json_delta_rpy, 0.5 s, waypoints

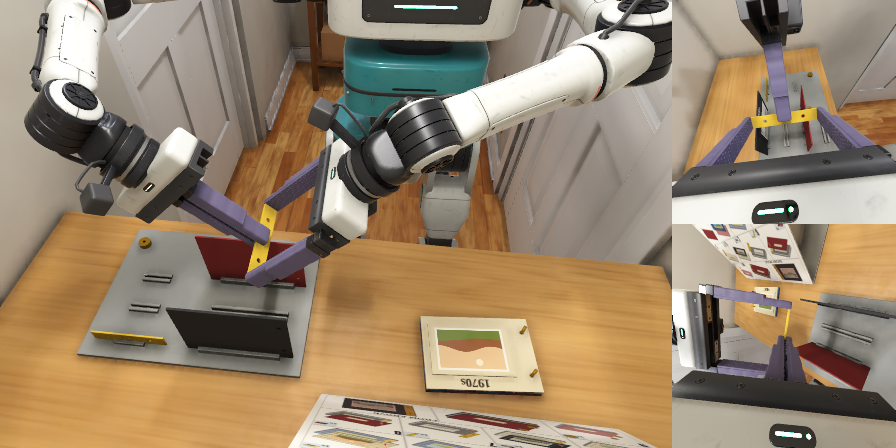R 522 -222 208, 0 69 -72, 0 -72 -69, 2. L 523 -208 207, 0 -72 -70, -100 0 0, 120. Base. Camera 902 -75 686, -65 -7 -76, -8 100 -2

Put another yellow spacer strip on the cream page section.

{"right": {"position": {"x": 0.3, "y": 0.0, "z": -0.2}, "grip": 0.31}, "left": {"position": {"x": -0.4, "y": 0.0, "z": 0.2}, "rotation": {"roll": 0.1, "pitch": 0.5, "yaw": 0.1}, "grip": 0.87}, "base": {"forward": -0.1, "left": 0.0, "turn_left": 0.0}}
